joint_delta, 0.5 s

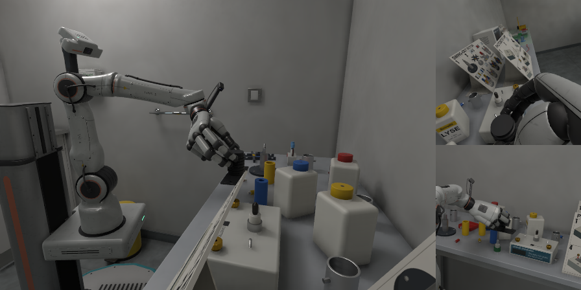R joints -2 -12 114 -86 84 132, 559 -206 1038, 68 -37 -64, -47 -88 1, 42, tips 21 33 176, 33 97 178, 9 97 178, -14 60 80, -31 60 72. Torso joints 293. Base. Camera 488 -845 1224, 4 97 -23, 100 -4 0

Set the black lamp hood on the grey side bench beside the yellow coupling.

R347516524464632548485t502525494i498488497m499488496r500500500l501500500 B500500500
